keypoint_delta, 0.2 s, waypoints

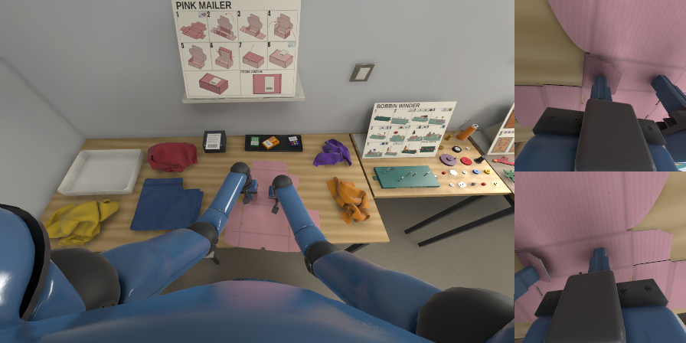R 100 901 441, 2 98 21, 100 0 -9, 0. L -33 888 445, 16 99 -1, 98 -16 -9, 0. Base. Camera 918, 0 83 55, 100 0 0

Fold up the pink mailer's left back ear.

R500505500497501500506501499 L505509501501500498492501499 B500500500
